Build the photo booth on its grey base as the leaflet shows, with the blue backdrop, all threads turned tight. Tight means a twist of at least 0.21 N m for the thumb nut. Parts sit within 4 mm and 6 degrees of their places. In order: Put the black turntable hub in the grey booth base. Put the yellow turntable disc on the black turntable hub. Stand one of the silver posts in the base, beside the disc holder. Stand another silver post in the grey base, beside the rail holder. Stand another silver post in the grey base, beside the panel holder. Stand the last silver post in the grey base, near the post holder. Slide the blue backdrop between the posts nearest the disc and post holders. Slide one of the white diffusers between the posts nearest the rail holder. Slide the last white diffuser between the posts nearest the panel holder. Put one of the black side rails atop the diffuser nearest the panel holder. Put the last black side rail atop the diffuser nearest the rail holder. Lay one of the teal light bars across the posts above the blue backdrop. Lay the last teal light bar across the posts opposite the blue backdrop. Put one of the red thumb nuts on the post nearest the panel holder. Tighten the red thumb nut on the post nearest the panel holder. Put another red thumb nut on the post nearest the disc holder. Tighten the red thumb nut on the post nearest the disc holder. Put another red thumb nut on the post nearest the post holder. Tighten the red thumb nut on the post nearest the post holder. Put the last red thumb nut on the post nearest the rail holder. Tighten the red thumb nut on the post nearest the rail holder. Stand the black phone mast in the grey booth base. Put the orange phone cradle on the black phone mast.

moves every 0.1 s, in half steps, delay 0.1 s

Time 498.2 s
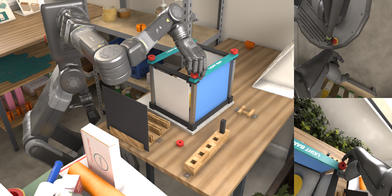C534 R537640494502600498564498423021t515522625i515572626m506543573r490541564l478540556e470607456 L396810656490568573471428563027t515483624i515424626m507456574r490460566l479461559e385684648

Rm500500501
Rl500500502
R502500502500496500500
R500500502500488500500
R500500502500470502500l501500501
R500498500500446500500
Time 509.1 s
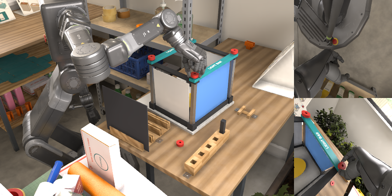C534 R537640494502600500593498463012t513528624i516563625m507545563r490543556l478541551e455601449 L396810656490568573471428563027t515483624i515424626m507456574r490460566l479461559e384684649

R501498504500536500500
R501498504500534500500
R501498504500534500500t509537484
R501498504500534502500
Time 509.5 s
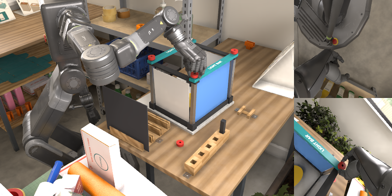C534 R537640494503600499581497442012t514528624i516564625m507545563r490543556l478541551e462604452 L396810656490568573471428563027t515483624i515424626m507456574r490460566l479461559e384684649

R502498502500534502500e534508517
R503498504498534500500
R503498504498524500500
hold
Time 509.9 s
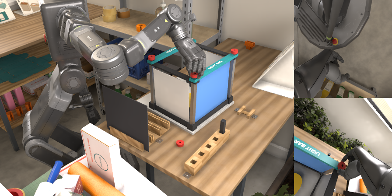C534 R537640494502600498566497425012t515527624i516564625m507545563r490543556l478541551e468606455 L396810656490568573471428563027t515483624i515424626m507456574r490460566l479461559e385683648

hold
Rt506530489i504473489
Rt502512497i501489497
Rt500499500i501500500
